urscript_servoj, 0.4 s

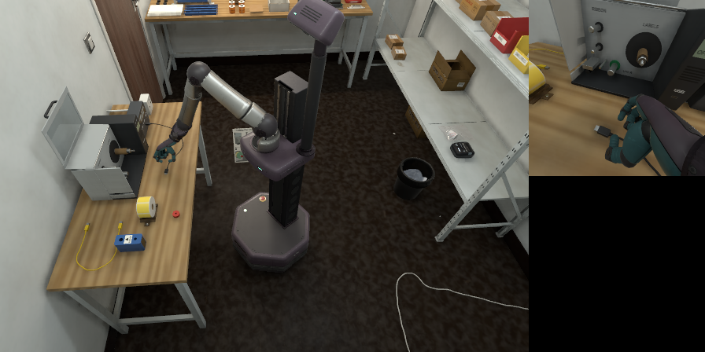R joints 57 54 -3 102 -79 -37 78, 439 -350 861, 30 38 -88, 78 -63 -1, 17, tips 17 25 106, 17 69 108, 6 44 74, -10 40 66, -22 39 59. Torso joints 734. Base. Camera 745 831 2115, -40 -49 -77, -77 63 0
servoj([0.9900, 0.9416, -0.0493, 1.7766, -1.3706, -0.6433, 1.3556])
rq_move(210)
set_thumb([0.017, 0.025, 0.106])
set_index([0.017, 0.069, 0.108])
set_middle([0.006, 0.044, 0.074])
set_ring([-0.010, 0.040, 0.066])
set_little([-0.022, 0.039, 0.059])
set_torso([0.734])
set_base([0.000, 0.000, 0.0000])

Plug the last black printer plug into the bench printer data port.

servoj([0.9648, 1.0254, -0.0294, 1.7760, -1.1777, -0.6274, 1.2016])
set_little([-0.021, 0.039, 0.059])
set_base([0.000, 0.000, 0.0001])
